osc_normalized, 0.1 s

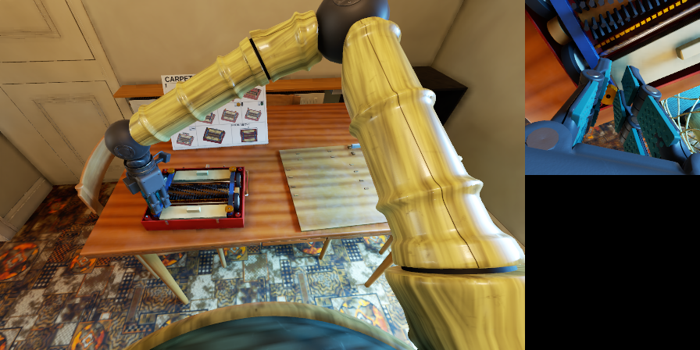R 575 228 863, 5 6 -100, -77 -64 -7, 16. Base. Head -8 44. Camera 131 -15 1373, 71 -10 -70, -15 -99 0

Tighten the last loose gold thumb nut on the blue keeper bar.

[-0.048, 0.059, 0.000, 0.000, 0.000, 0.000, 0.71, 0.000, 0.000, 0.000, 0.000, 0.000]
